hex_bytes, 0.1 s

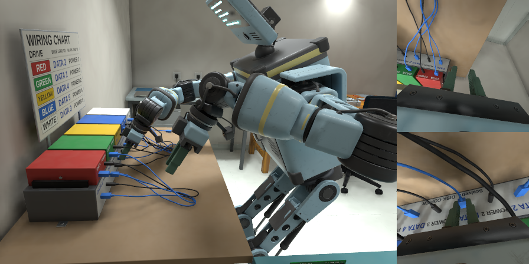R -267 427 896, -50 86 -6, 10 -1 -99, 16. L -51 285 555, -49 87 -6, 10 -1 -99, 28. Base. Camera 1288, 2 34 94, 100 -5 0

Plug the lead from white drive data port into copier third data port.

800800800800800800C1F800800800800800800BF6800800800
